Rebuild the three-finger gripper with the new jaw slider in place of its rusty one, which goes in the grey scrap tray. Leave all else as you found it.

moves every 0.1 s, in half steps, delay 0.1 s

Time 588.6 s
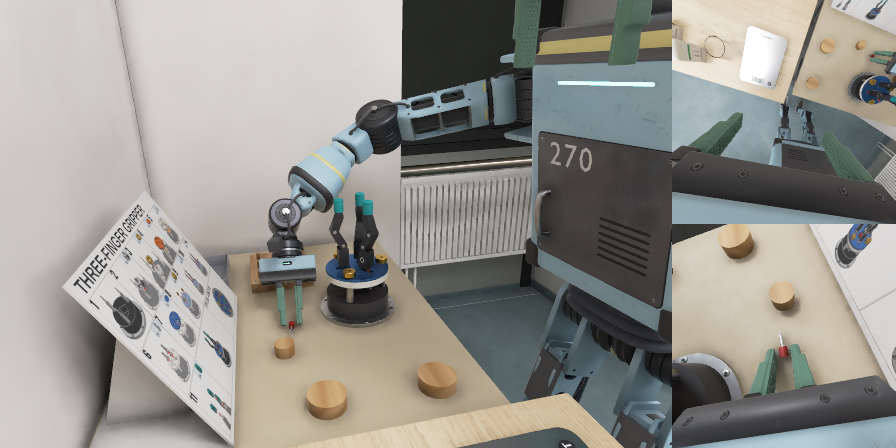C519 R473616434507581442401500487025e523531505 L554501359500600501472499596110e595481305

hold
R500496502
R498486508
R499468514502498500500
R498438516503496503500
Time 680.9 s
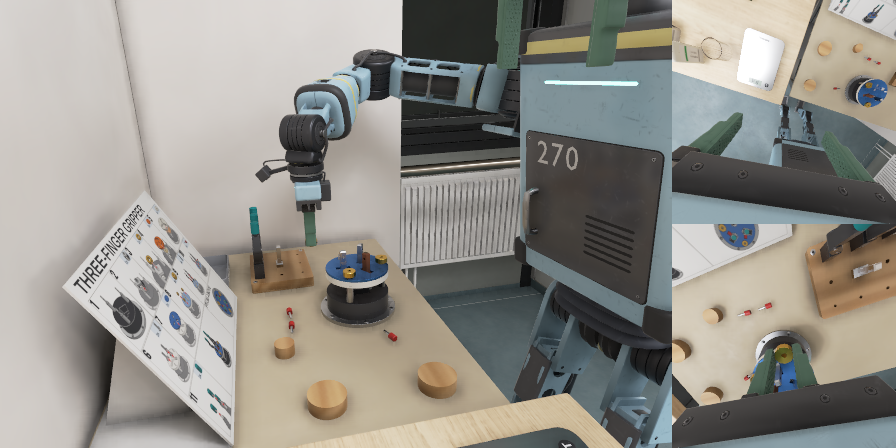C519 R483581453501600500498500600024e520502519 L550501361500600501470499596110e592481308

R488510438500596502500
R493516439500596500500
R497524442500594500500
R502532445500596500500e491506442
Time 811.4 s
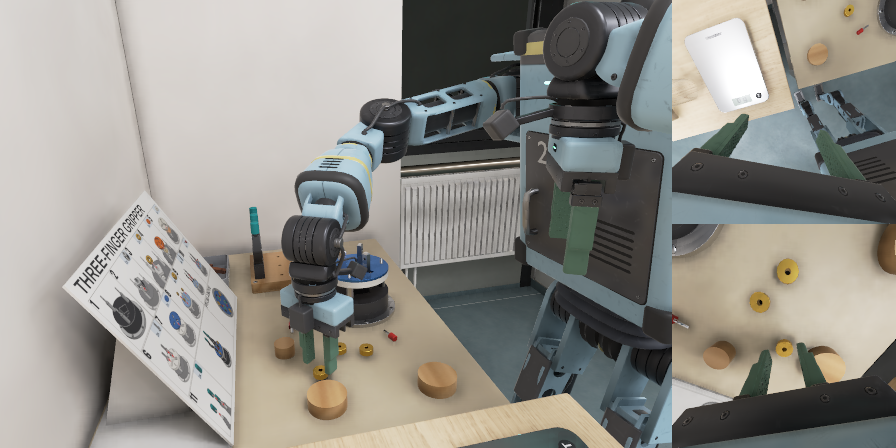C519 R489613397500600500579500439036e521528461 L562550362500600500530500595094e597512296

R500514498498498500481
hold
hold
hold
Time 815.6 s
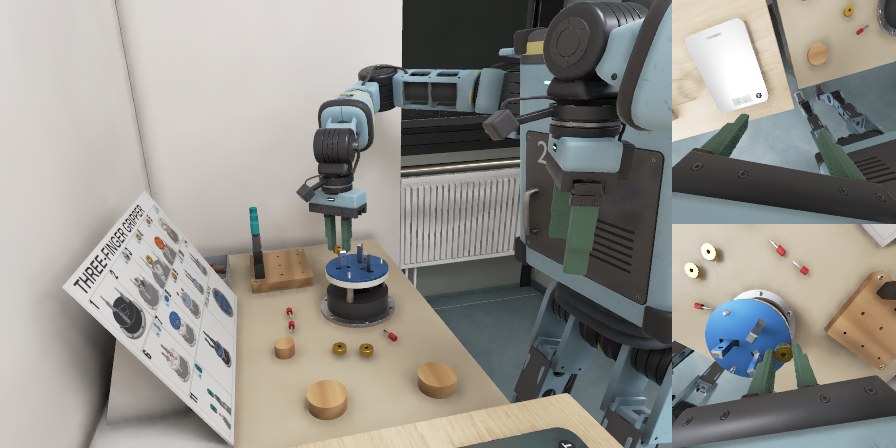C519 R498589462500600500414500550024e524511531 L562550362500600500530500595094e597512296

R500508500
R500510500
R500508500
R500506500500500502500
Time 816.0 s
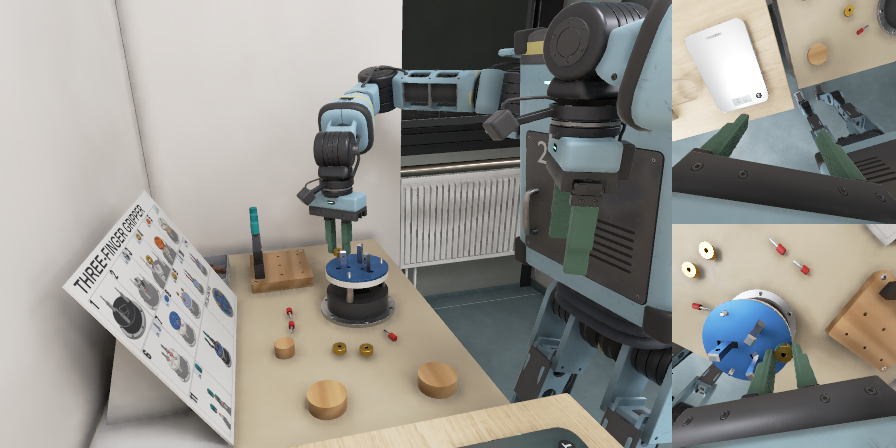C519 R498591462500600500414500550024e524511530 L562550362500600500530500595094e597512296

hold
hold
hold
R500504500500546500500e498496498 L500500500
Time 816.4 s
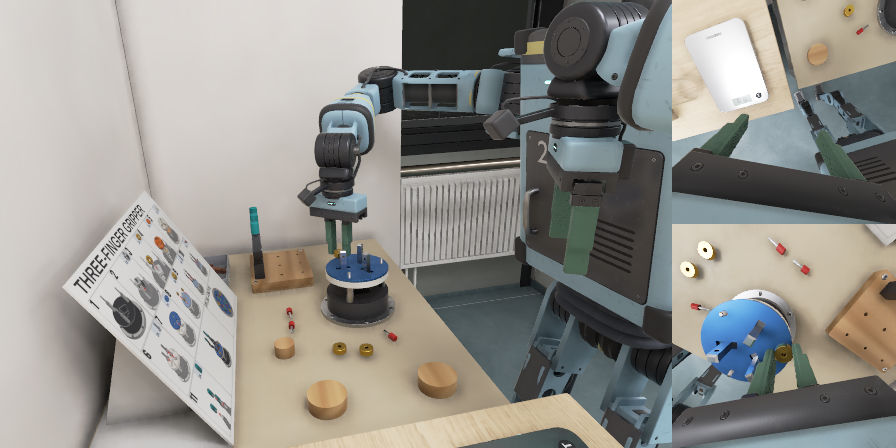C519 R498591462500600500414500550024e524512530 L562550362500600500530500595094e597512296

R500504500500594500500
R500504500500614500500
R500504498500614500500
R500504498500616500500e497498495
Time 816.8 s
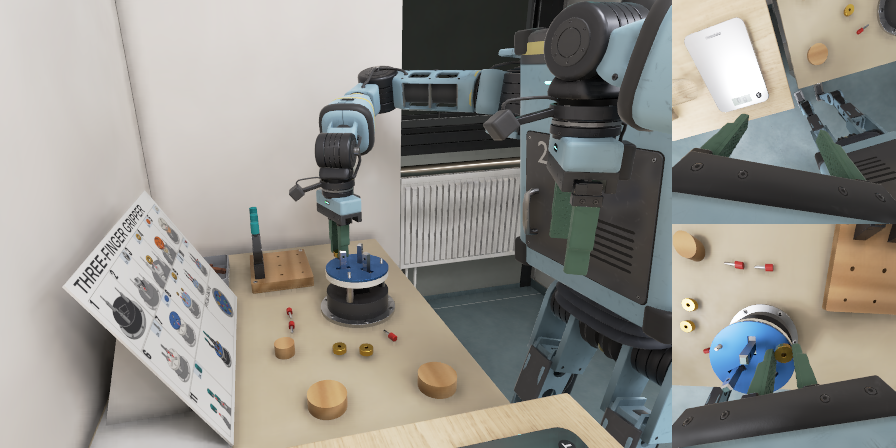C519 R498591461500600500472500596024e524512530 L562550362500600500530500595094e597512296

R500504498500618500500
R500504498500620500500
R500504498500620500500
R500504498500620500500e498500498
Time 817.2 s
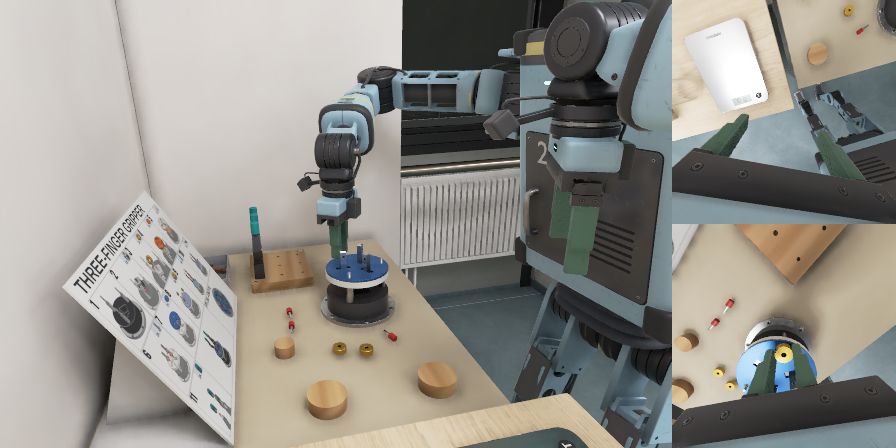C519 R498591461500600501556499583024e524512530 L562550362500600500530500595094e597512296

R498504498500622500500
R498504498500620500500
R498504498498620500500e500502500
R498504498498620500500
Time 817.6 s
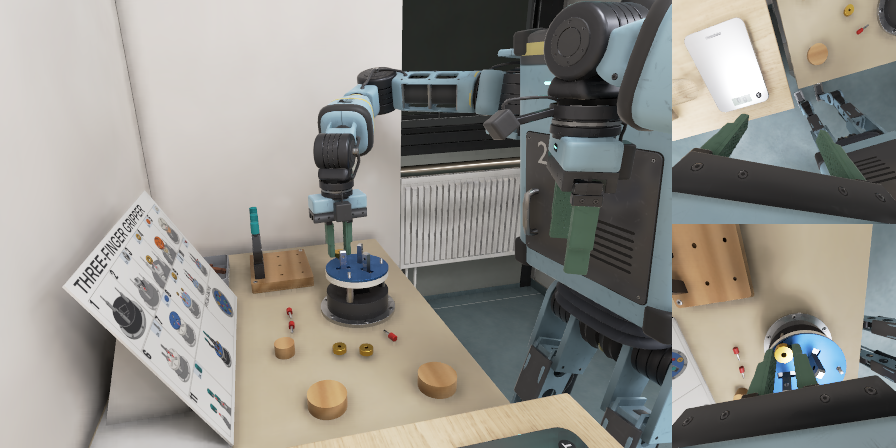C519 R498591461501600501600499508024e524512530 L562550362500600500530500595094e597512296

R498504498500622500500
R498504498500620500500
R498504500500620502500e500500500
R498504500500622502500
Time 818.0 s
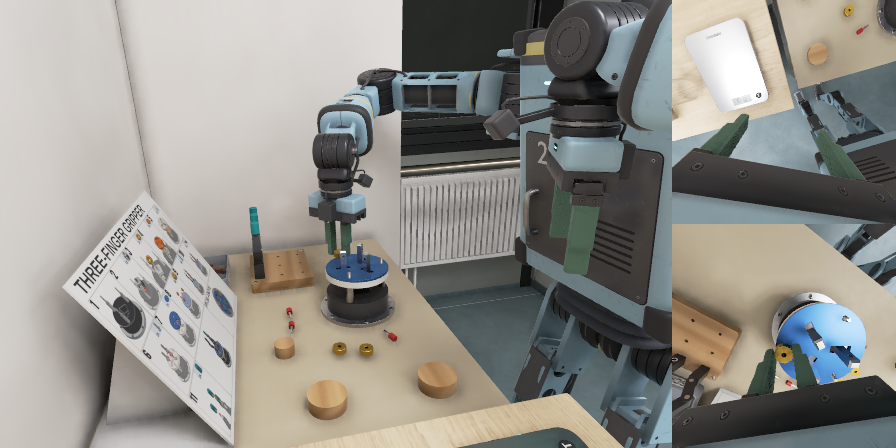C519 R498591461501600500569500428024e524512530 L562550362500600500530500595094e597512296

R498504500500620500500
R498504500500618500500e500500500
R498504500500618500500
R498504500500616500500
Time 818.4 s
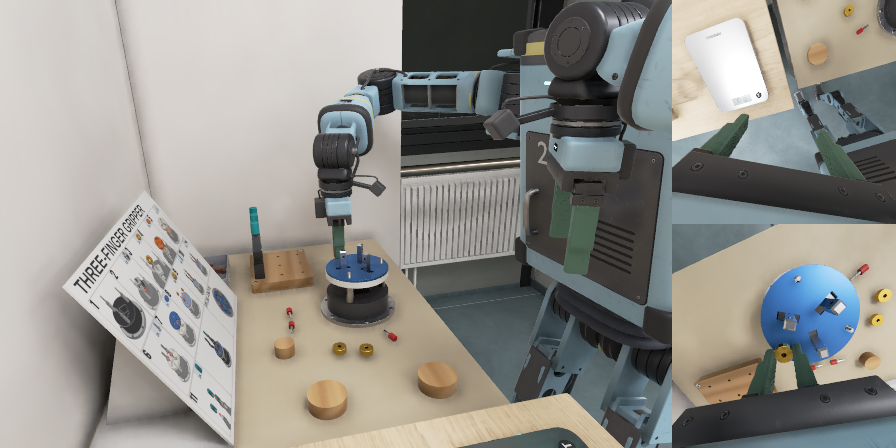C519 R497591461501600500499500400024e524513530 L562550362499600500530500595094e597512296

R498504500500614500500
R498504500500616500500e500500500
R498504500500616502500
R500504500500614500500
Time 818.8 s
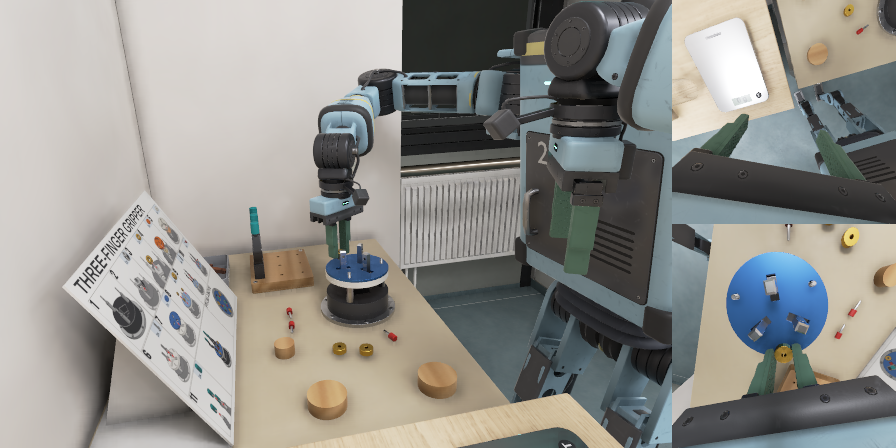C519 R498591462500600500418500443024e524513531 L562550362499600500530500595094e597512296

R500504500500614500500e500500500
R500504500500572500515
R498504500500484500508
R498504500500414500500
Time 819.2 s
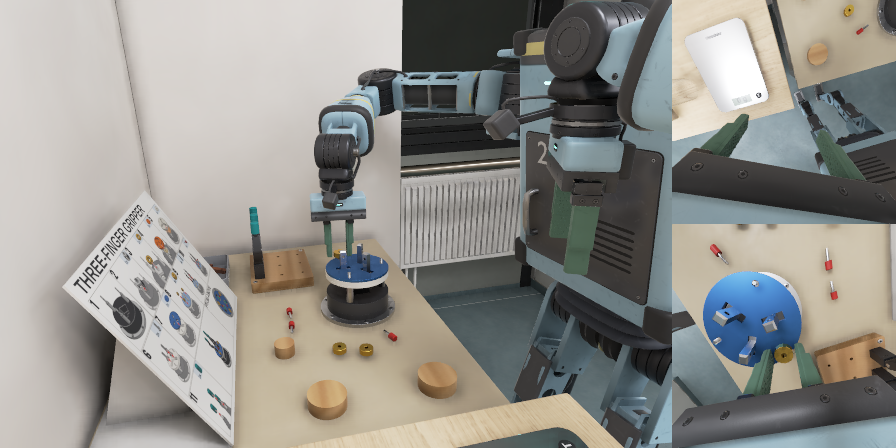C519 R498592462500600500402500481039e524513531 L562550362500600500530500595094e597512296

R498500500500388500500
R500500498500384500500e500494498
R502500498500384500500
R500500498500384500500
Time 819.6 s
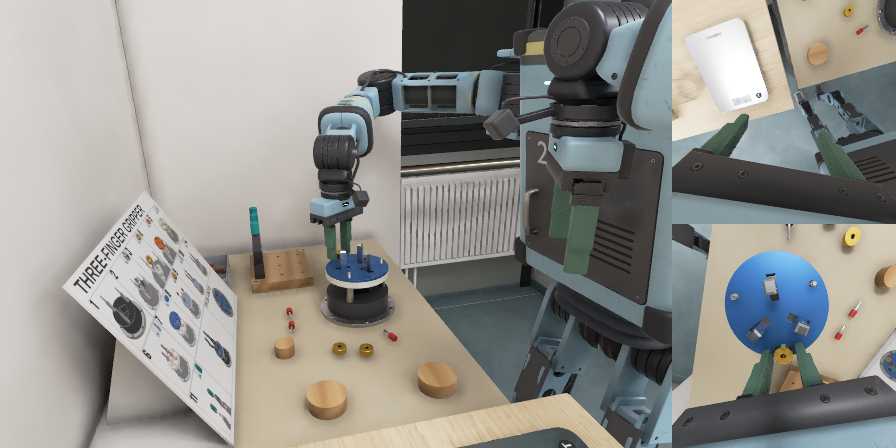C519 R497592461500600500450500413032e524513530 L562550362499600500530500595094e597512296

R502502500500386500500
R500500500500384500500e498494500
R500500500500384500500
R500500500500384500500
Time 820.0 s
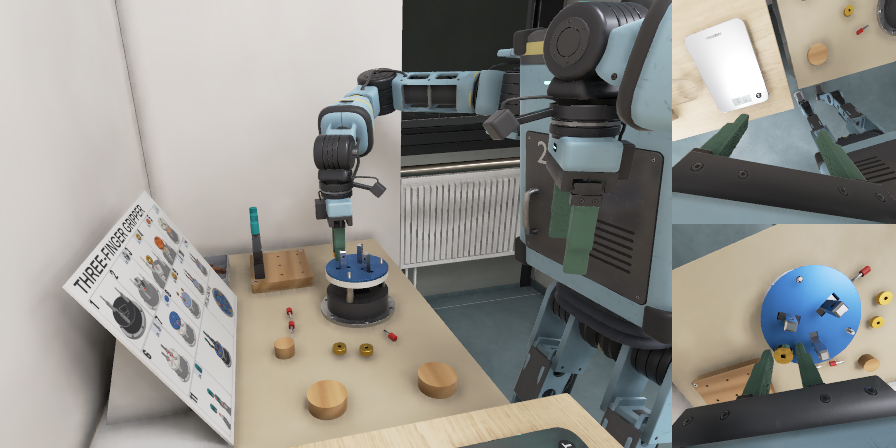C519 R497592461500600500523500403032e524513530 L562550362500600500530500595094e597512296

R500498500500384500500
R500500502500384500500e500496498
R500502500500386500500
R500500500500386500500
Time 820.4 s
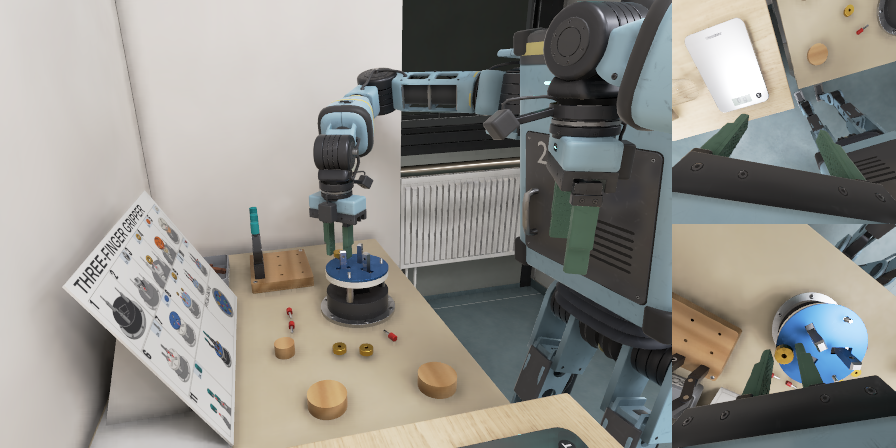C519 R497592461500600500593500464032e524512530 L562550362499600500530500595094e597512296

R500502500500386498500e498498498
R500500500500384498500
R500500500500384500500
R500500500500386500500e500498500
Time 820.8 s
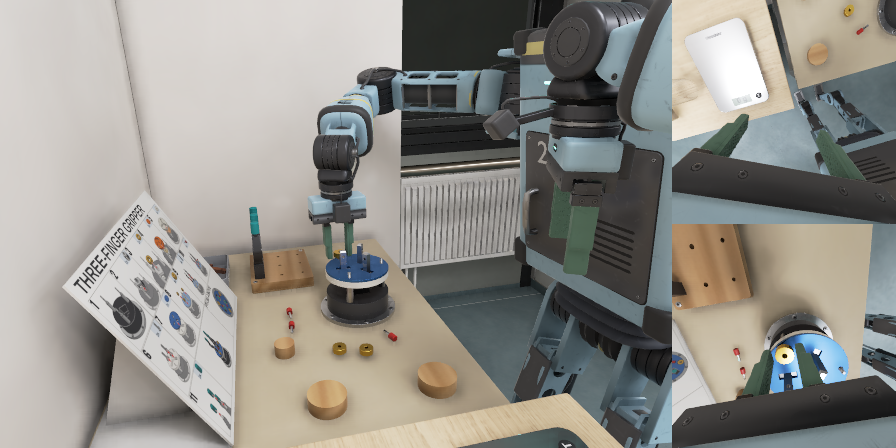C519 R498592461500600501588499548032e524512530 L562550362500600500530500595094e597512296

R500500500500384500500
R500500500500384500500
R500500500500384498500e500496500
R500500500500386500500
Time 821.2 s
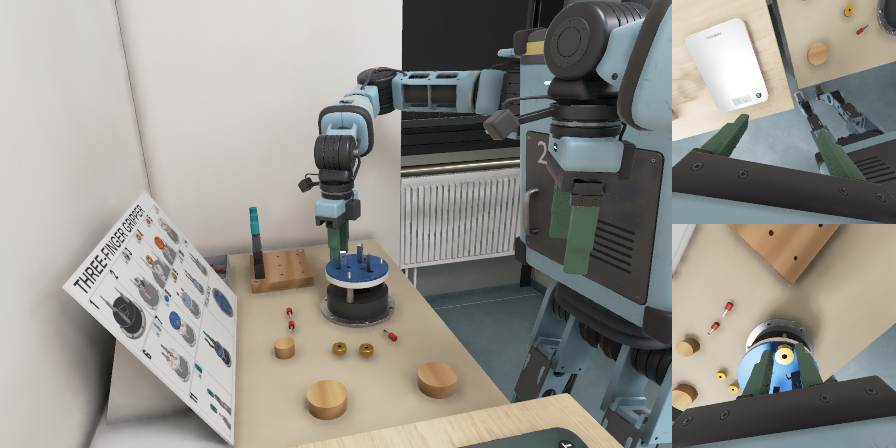C519 R498592461500600501521499598032e524512530 L562550362500600500530500595094e597512296

R500500500500384500500
R500502500500384498500e500498500
R498500500500384500500
R500500500500430500487
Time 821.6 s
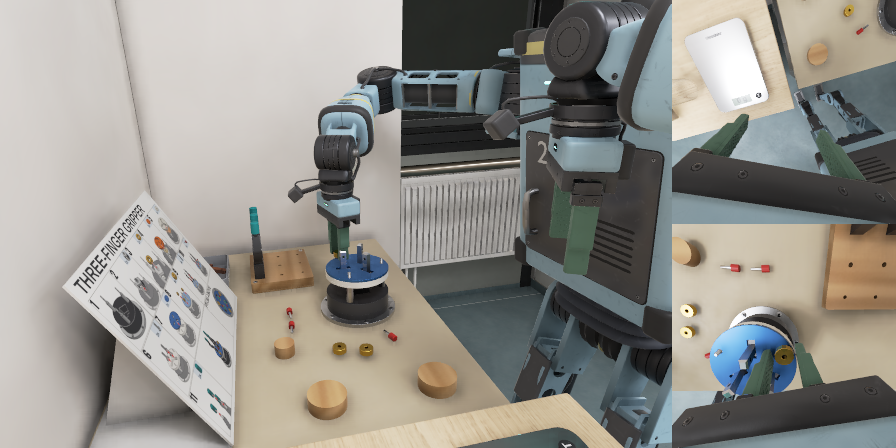C519 R497592461500600500439500579032e524511530 L562550362499600500530500595094e597512296

R502500500500518500500
R500500500500588500500e498498498
R500500500500612500500
R500500500500616500500
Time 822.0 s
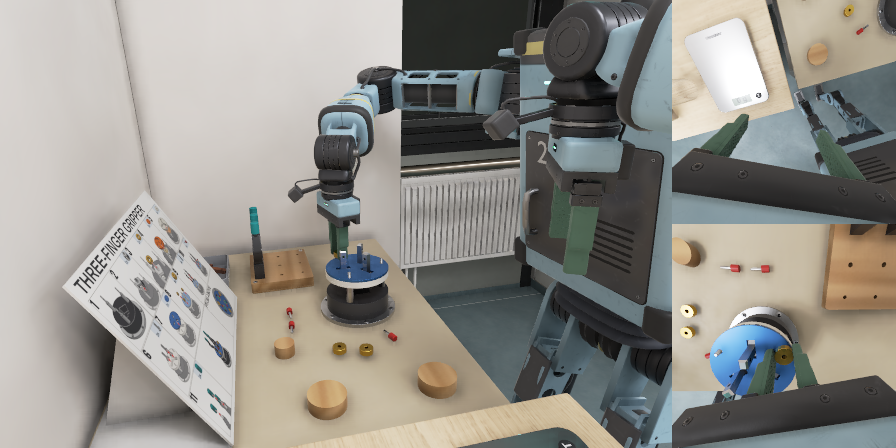C519 R497592461500600501477499597024e524512530 L562550362500600500530500595094e597512296

R500500500500616500494e500500500
R500500500500616500500
R500500498500616500500
R500500498500616500500e500500500
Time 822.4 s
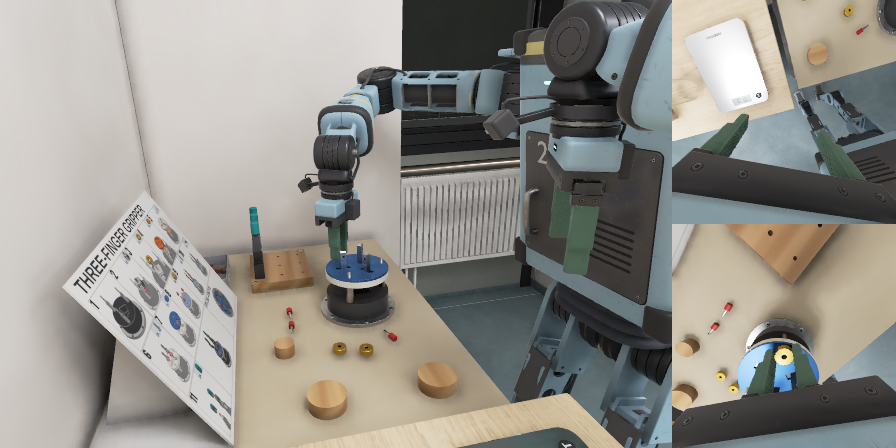C519 R498592462500600501560499580024e524512530 L562550362499600500530500595094e597512296

R500500498500616500500
R500500498500616500500
R500500498500616500500e500500500
R500500498500616500500
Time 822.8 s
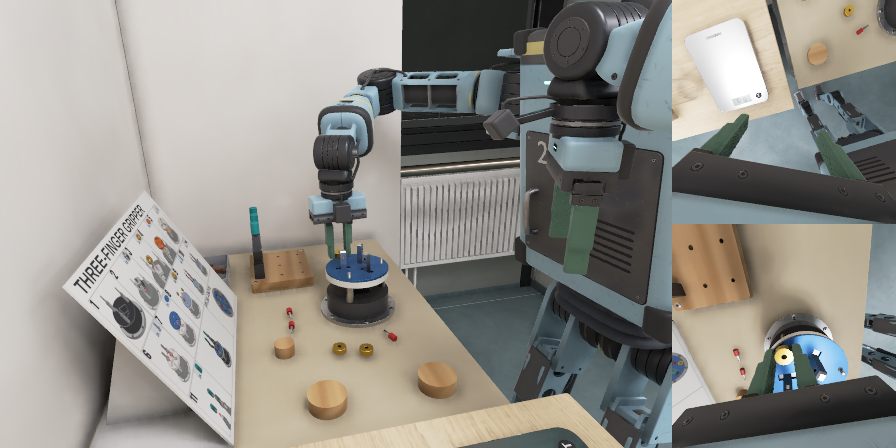C519 R498592462501600500600499506024e524512530 L562550362500600500530500595094e597512296

R498500498500616500500
R498500498500614500500e500500500
R498500498500614500500
R498500498500616500500
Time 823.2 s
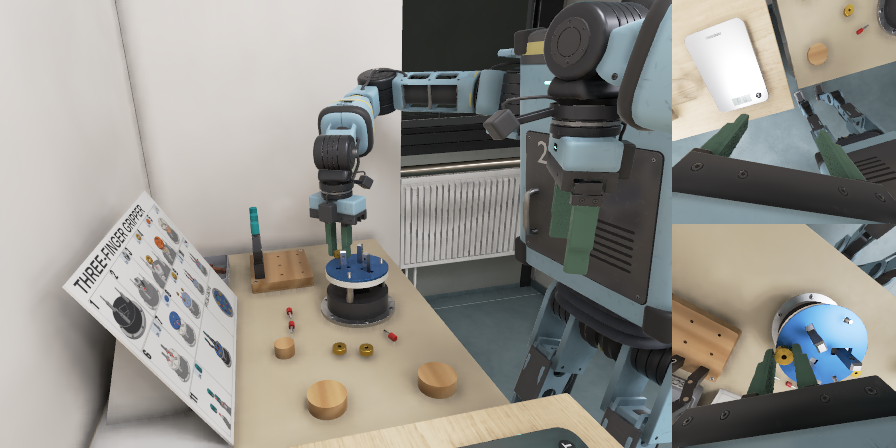C519 R498592462501600500570499428024e524513530 L562550362499600500530500595094e597512296

R498500498500616500500e500500500
R498500498500616502500
R498500500500616502500
R498500500500614500500e500500500
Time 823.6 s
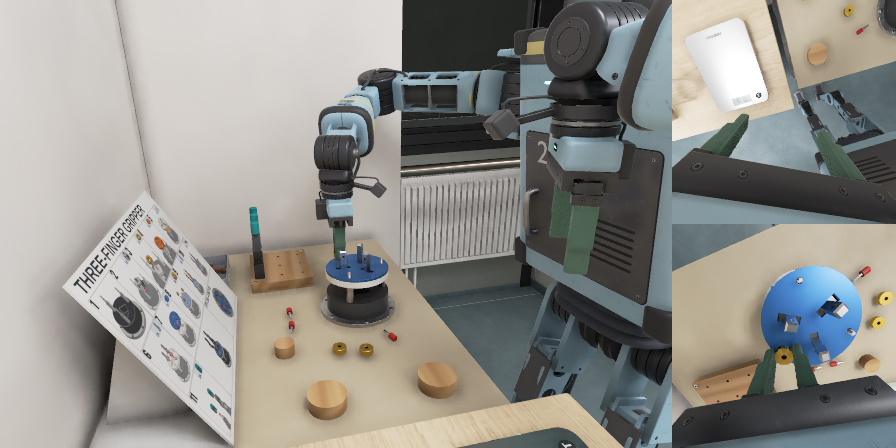C519 R498592461500600499490499400024e524513531 L562550362500600500530500595094e597512296

R498500500500614500500
R498500500500616500500
R498500500500616500500e498500498
R498500500500616500500
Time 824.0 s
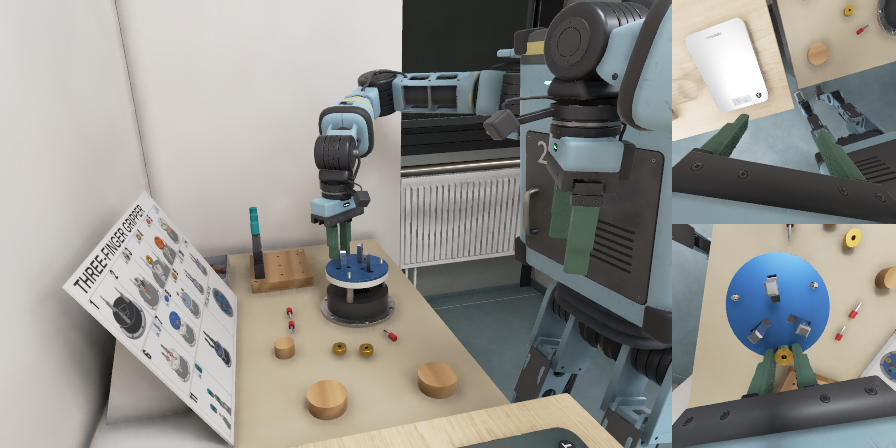C519 R498592461500600499418500443024e524513531 L562550362500600500530500595094e597512296

R498500500500616500500
R498500500500594500500
R498500500500548500500
R498500500500514500500
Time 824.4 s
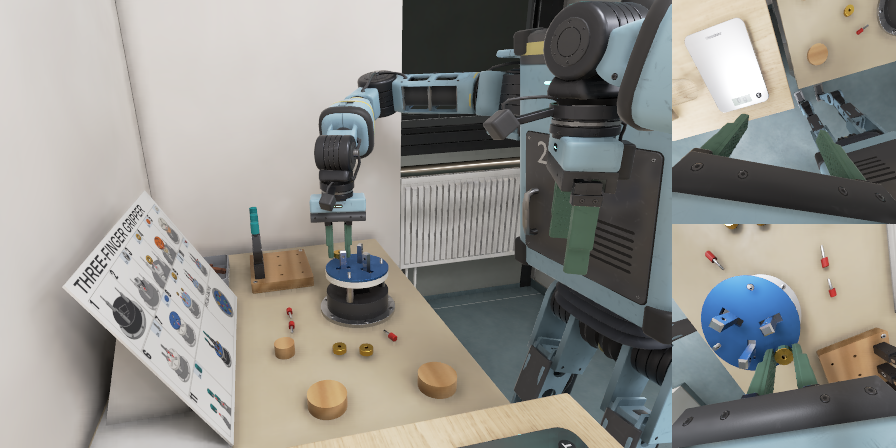C519 R498592461500600500400500502024e524514531 L562550362499600500530500595094e597512296

hold
hold
R498500500500450500514e498492498
R498500500500402500507
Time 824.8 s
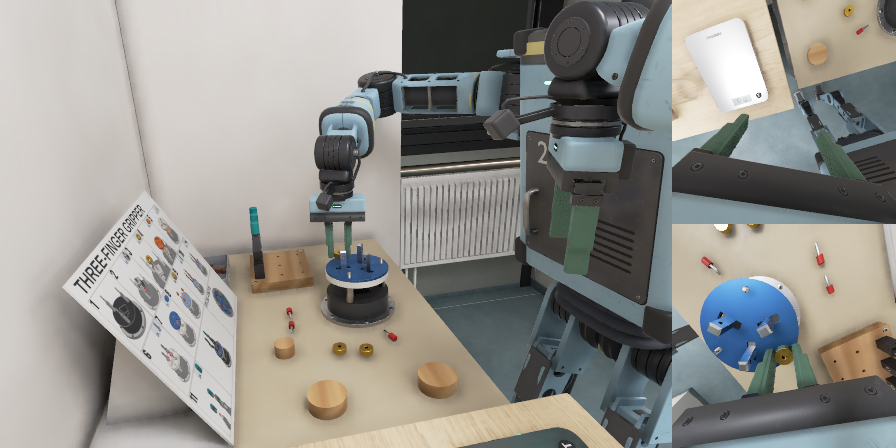C519 R497592461500600499400500491029e524514530 L562550362500600500530500595094e597512296

R500500500500384500500
R502502500500384500500
R502500500500384500500e500494498
R500500500500386500500
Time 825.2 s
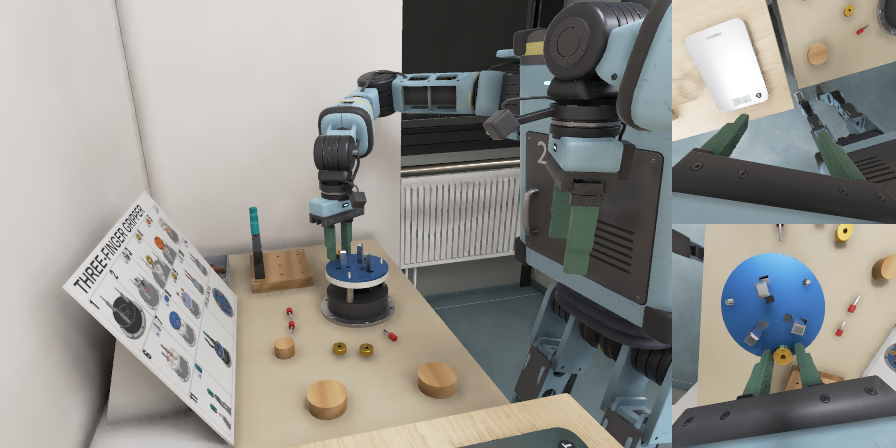C519 R498592461500600499443500418031e524513530 L562550362500600500530500595094e597512296

R500500500500386500500
R502502500500384500500
R500500500500384500500e498494500
R500500500500384500500
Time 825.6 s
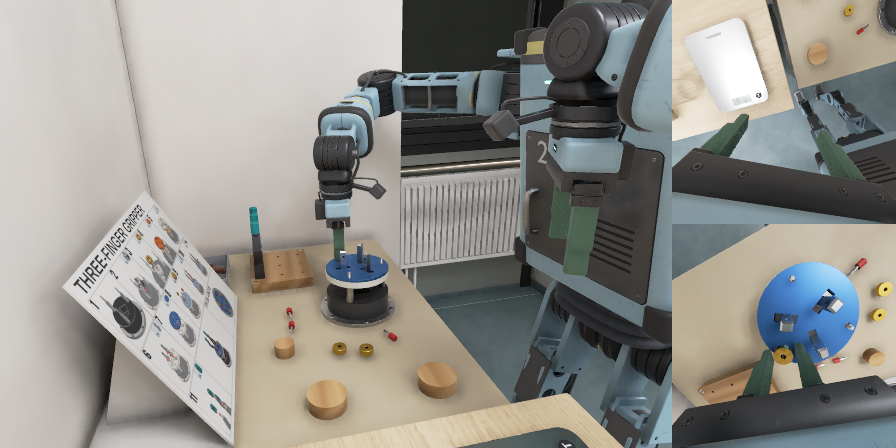C519 R498592461501600500525500403031e524513530 L562550362500600500530500595094e597512296

R500500500500386500500
R500498500500386500500
R500500502500384500500e500494498
R500500500500384500500
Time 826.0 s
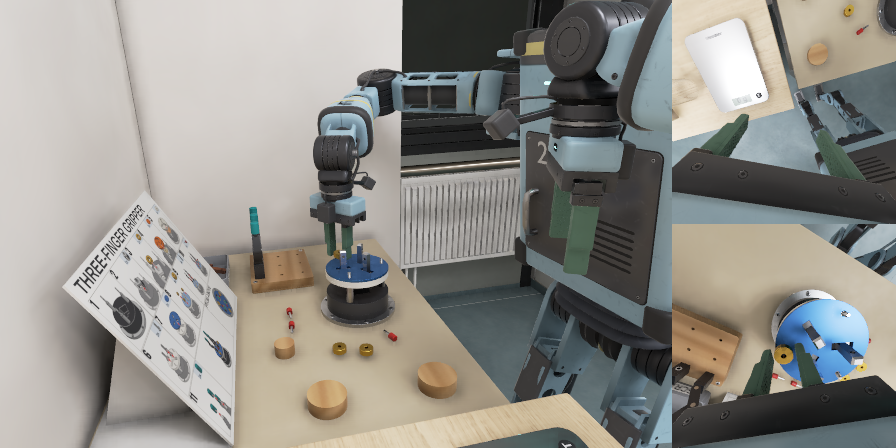C519 R498592461501600500590500456031e524513530 L562550362500600500530500595094e597512296

R500498500500384500500
R500502500500384500500
R498500500498386500500e500496500
R500500500500386498500
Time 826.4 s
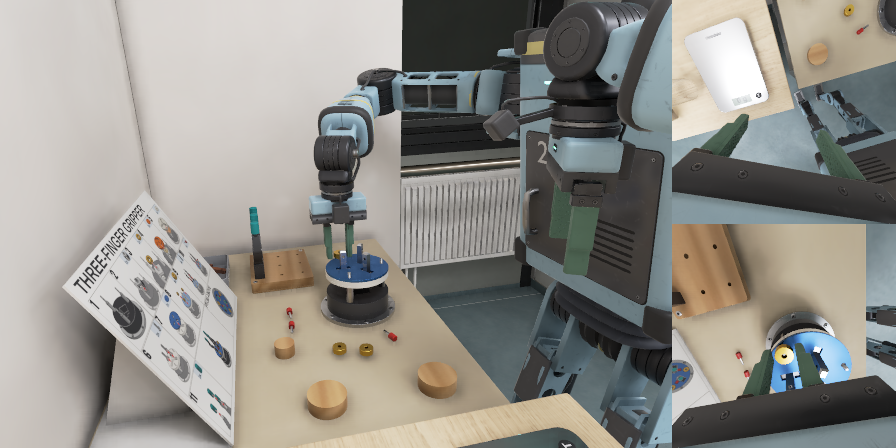C519 R498592461500600500592500540031e524512530 L562550362500600500530500595094e597512296

R500500500500384500500
R500500500500384500500
R500500500500384500500e500494500
R500500500500384500500
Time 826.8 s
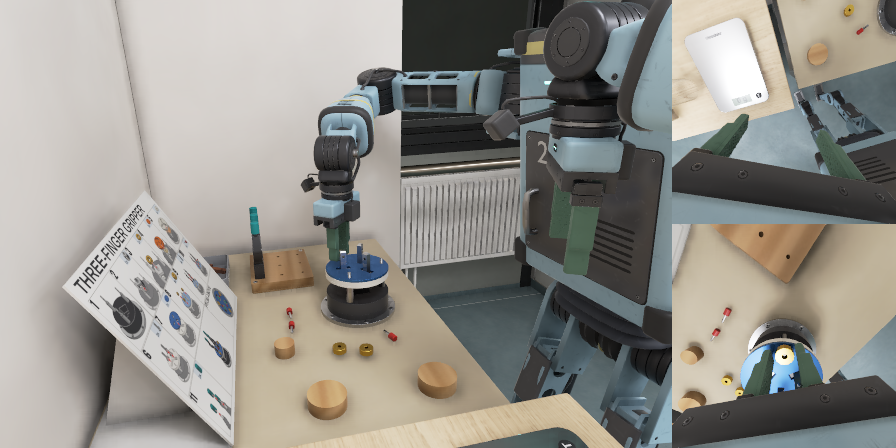C519 R497592461500600500539500592031e524512530 L562550362500600500530500595094e597512296

R500500500500384500500
R500500500500384500500
R500500500500386500500e498496498
R500500500500402500487
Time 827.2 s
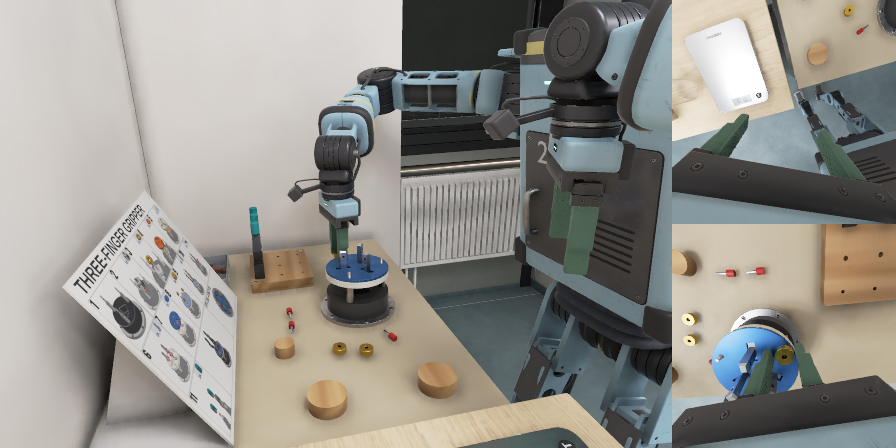C519 R498592461500600500446500584031e524512530 L562550362500600500530500595094e597512296

R500500500500480500500
R500500500500566500500
R500500500500608500500e498498498
R500500500500614500500
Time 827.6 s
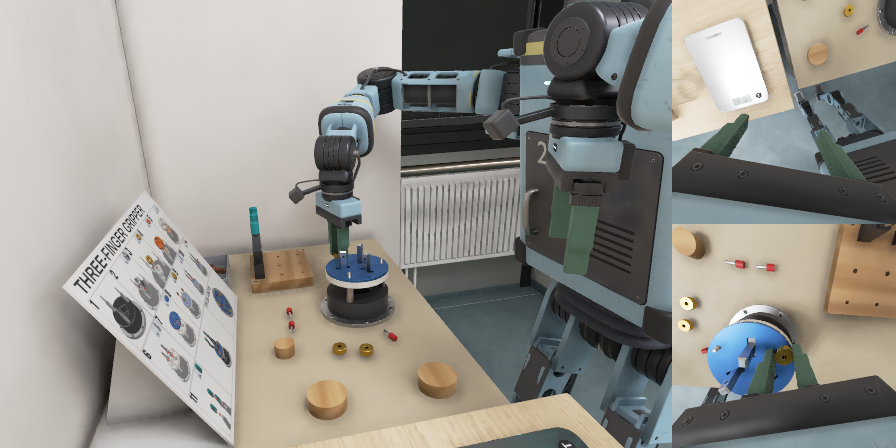C519 R497592461500600500470500595024e524512530 L562550362500600500530500595094e597512296

R500500500500616500500
R500500500500616500500
R500500500500616500500e500498498
R500500498500616500500
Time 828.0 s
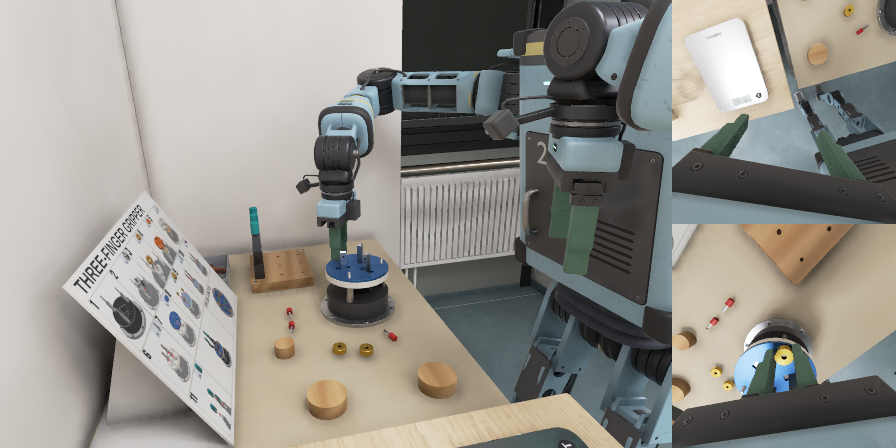C519 R497592462500600500553500585024e524512530 L562550362500600500530500595094e597512296

R500500498500614500500
R500500498500614500500e498500500
R500500498500616500500
R500500498500616500500
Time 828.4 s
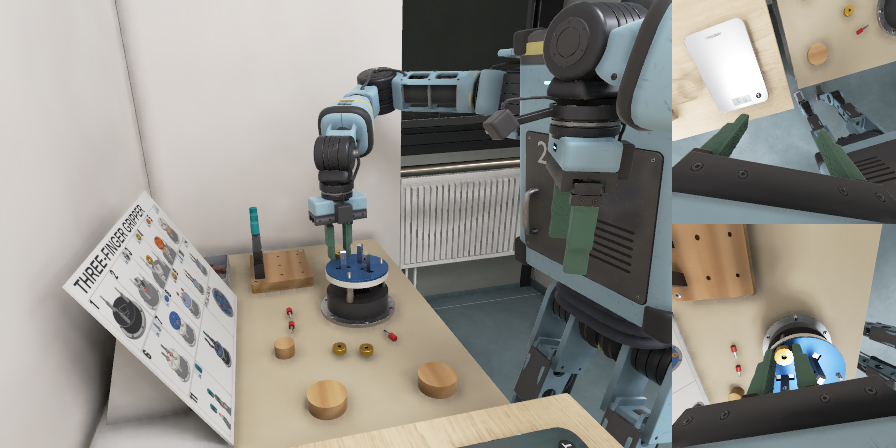C519 R498592462500600501599499515024e524512530 L562551362500600500530500595094e597512296

R498500498500616500500e502500500
R498500498500616500500
R498500498500616500500
R498500498500616500500e500500502
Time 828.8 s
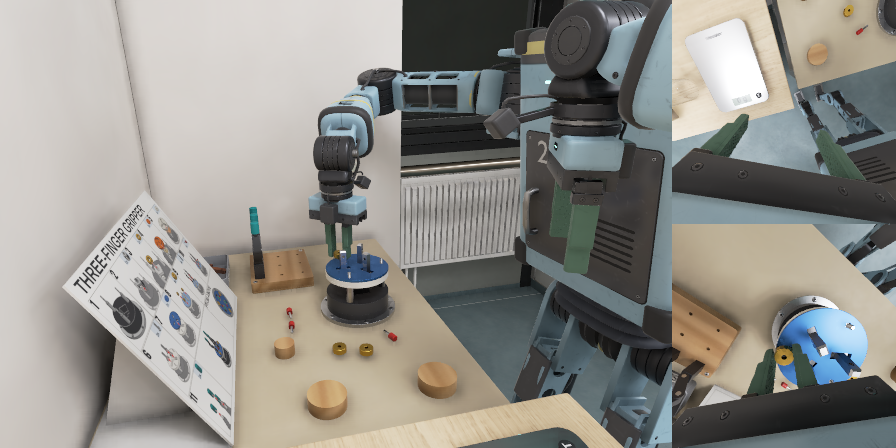C519 R498592462501600500576499435024e524513530 L562550362500600500530500595094e597512296

R498500498500616502500
R498500498500616502500
R498500498500616500500e500500500
R498500500500614500500
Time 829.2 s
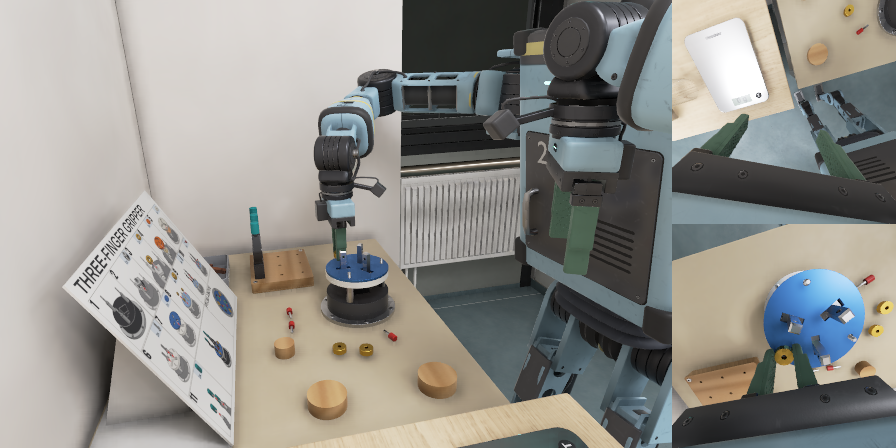C519 R498592461501600500499500400024e524513530 L562550362500600500530500595094e597512296

R498500500500614502500
R498500500500616502500e500500500
R498500500500616500500
R498500500500616500500
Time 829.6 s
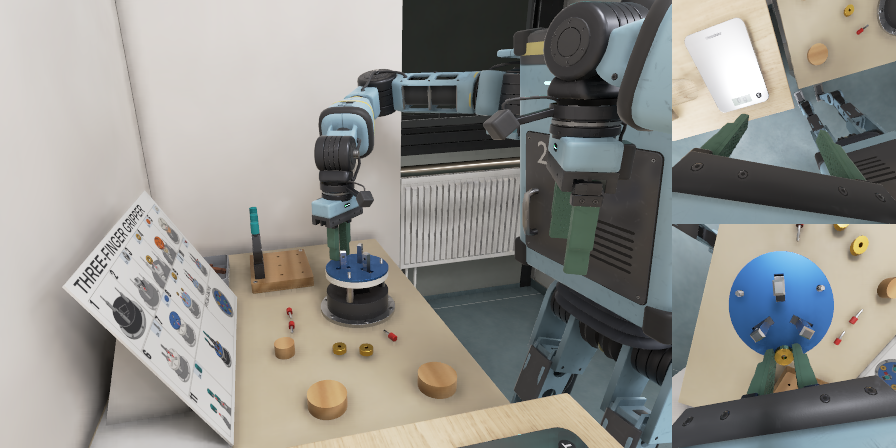C519 R498593461500600500423500436024e524513530 L562550362500600500530500595094e597512296

R498500500500616500500e500500498
R498500500500600500514
R498500500500520500507
R498500500500434500500
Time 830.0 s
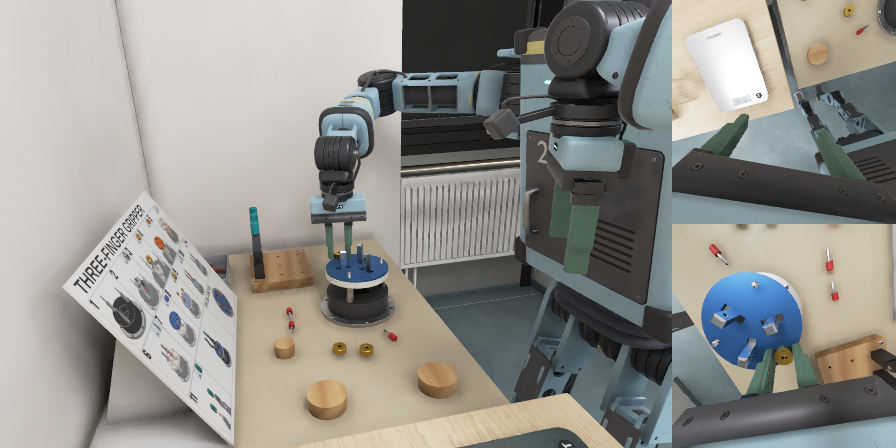C519 R497592461500600500401500488031e524514530 L562550362500600500530500595094e597512296

R500500500500392500500
R502500500500384500500e498494500
R502500500500384500500
R500500500500384500500
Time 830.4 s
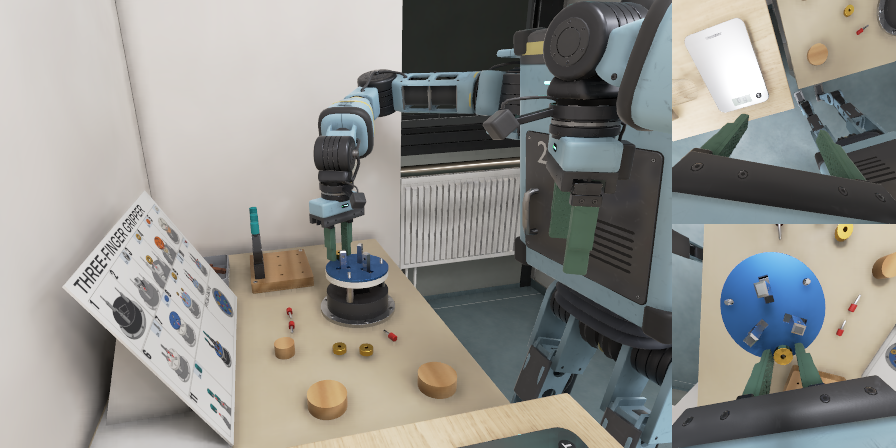C519 R498593461500600500442500418031e524513530 L562551362500600500530500595094e597512296

R500500500500384500500
R500500500500384500500e500494498
R500500500500384500500
R500500500500384500500
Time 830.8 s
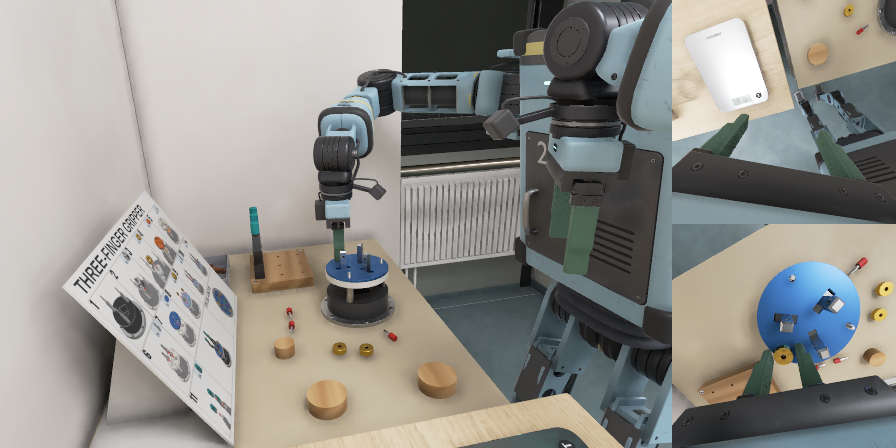C519 R497592461500600500514500401031e524513530 L562550362499600500530500595094e597512296

R502502500500384500500
R500500500500386500500e498494498
R500500502500386500500
R500500500500384500500
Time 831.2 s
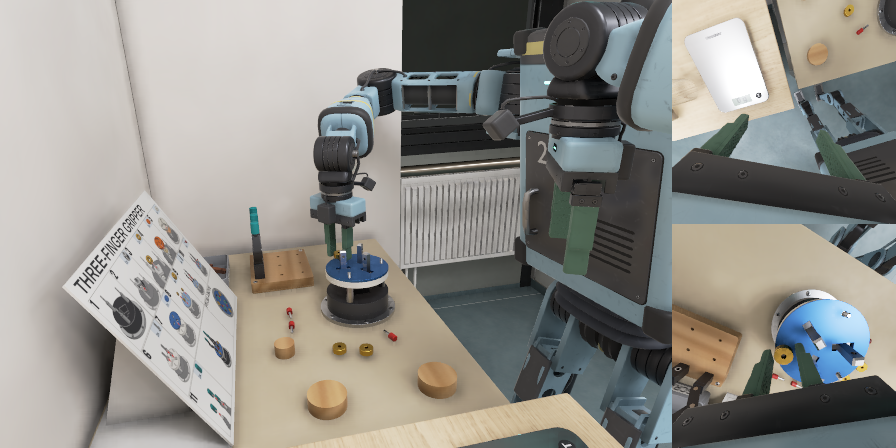C519 R498593461501600500590500456031e524512530 L562550362500600500530500595094e597512296

R500500500500386500500
R500500500500384500500e498494498
R500500500500384500500
R498498500500384500500
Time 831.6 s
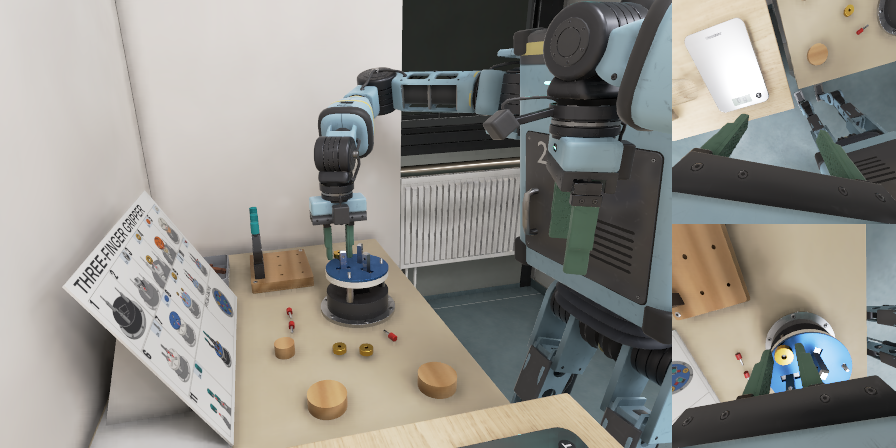C519 R498593461500600500592500540031e524512529 L562550362500600500530500595094e597512296

R500500500500384498500
R500500500500384498500e500496498
R500500500500386500500
R498498500500386500500
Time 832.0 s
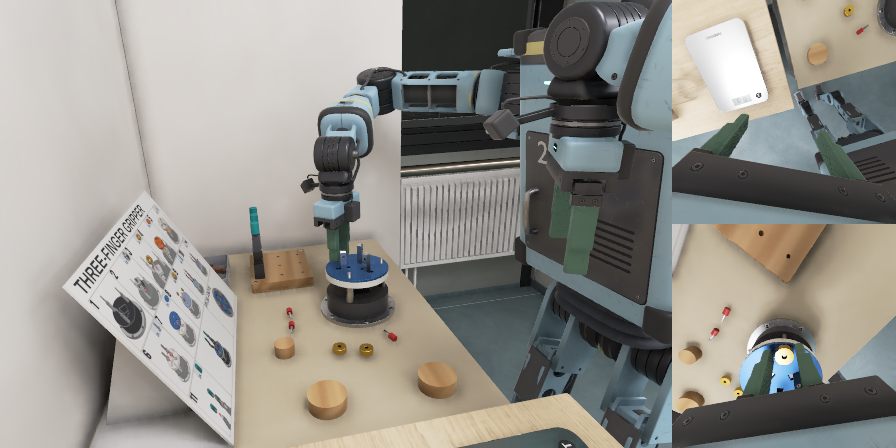C519 R497592461500600501529500596031e524512529 L562550362499600500530500595094e597512296

R502502500500384500500e500498500
R500500500500384500500
R500500500500384500500
R500502500500394500500
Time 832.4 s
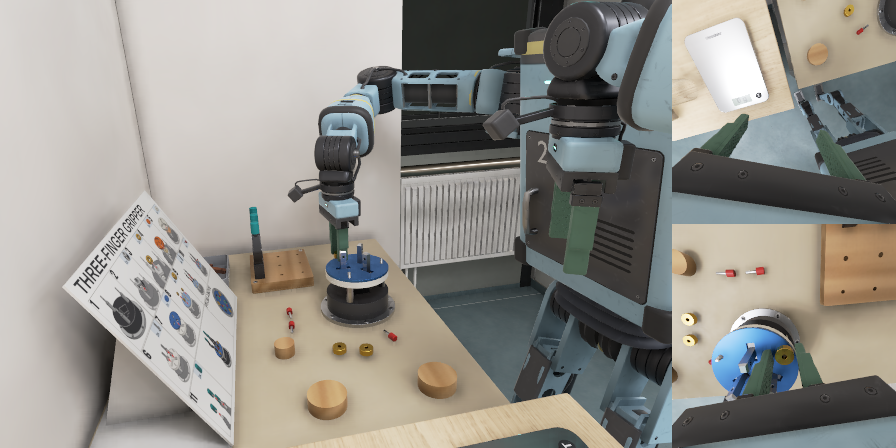C519 R498593461500600500446500584031e524512530 L562550362500600500530500595094e597512296

R500500500500432500500
hold
hold
R498500500500500500500
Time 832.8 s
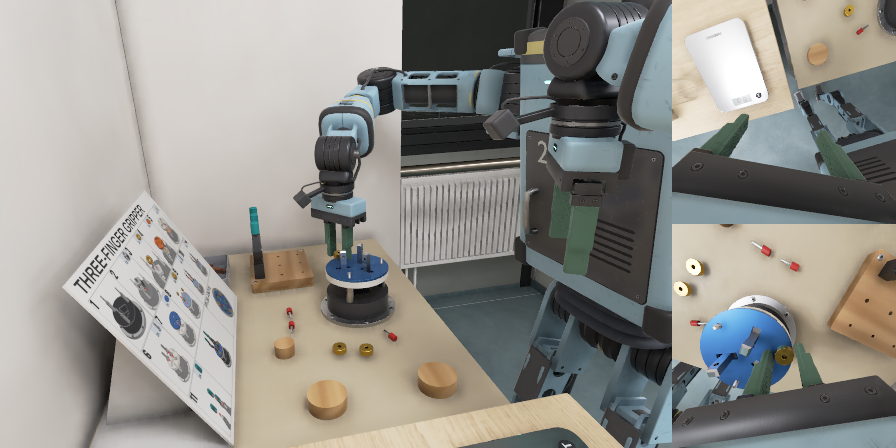C519 R498593461500600500424500565031e524512530 L562550362500600500530500595094e597512296

hold
R500500500
R502500500500508500487e498492498
R500500500500548500500
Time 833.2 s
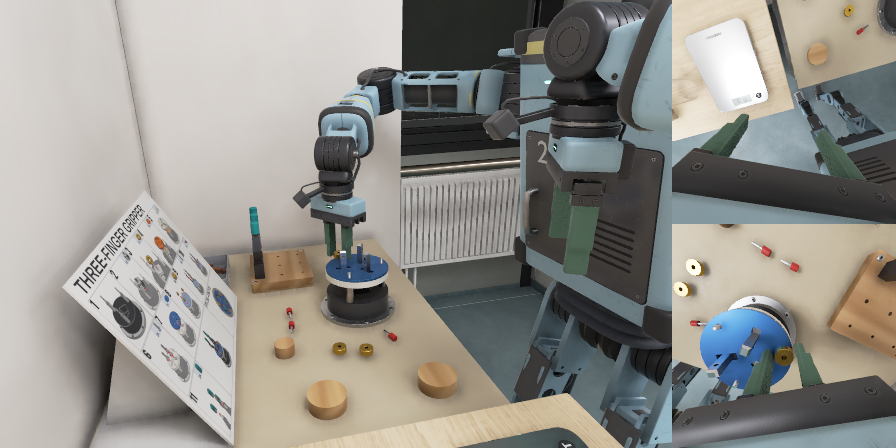C519 R497593461500600500425500566027e524512530 L562550362500600500530500595094e597512296

R500500500500592500500
R500500500500612500500
R500500500500616500500e500498498
R500500500500616500500
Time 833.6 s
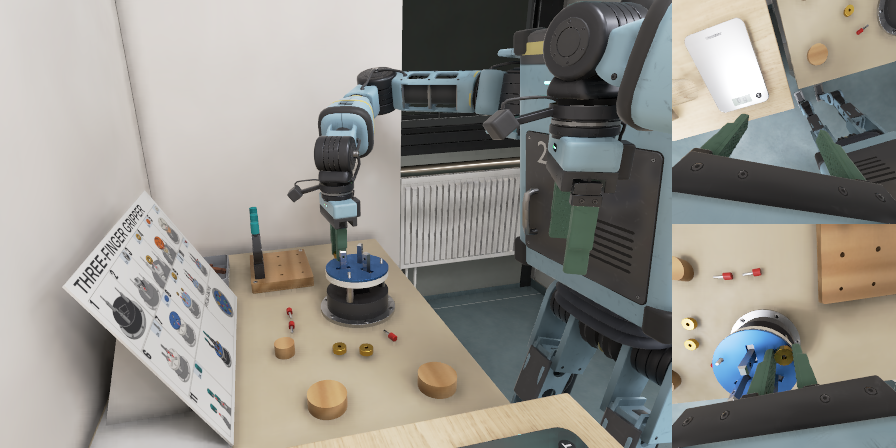C519 R497593461500600500491499600024e524512529 L562550362500600500530500595094e597512296

R500500500500616500500
R500500500500616500500
R500500498500614500500e498498500
R500500498500616500500
